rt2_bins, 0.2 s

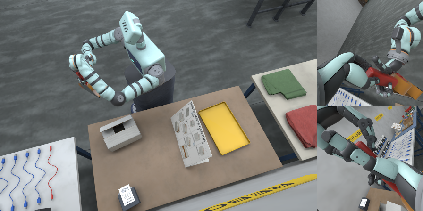R 461 34 487, 2 100 3, 99 -2 -11, 20, tips 100 -5 33, 16 26 77, 4 30 57. L 460 -22 542, 0 0 -100, -42 91 0, 16, tips 14 -24 104, 16 -53 105, 4 -52 104. Base. Camera 420 828 1480, -23 -37 -90, -83 56 -2

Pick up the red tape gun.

0 128 128 128 128 128 128 188 128 128 130 128 128 126 128 128 128 128 128 128 128 128 128 253 128 128 128 128 126 129 128 128 128 128 128 128
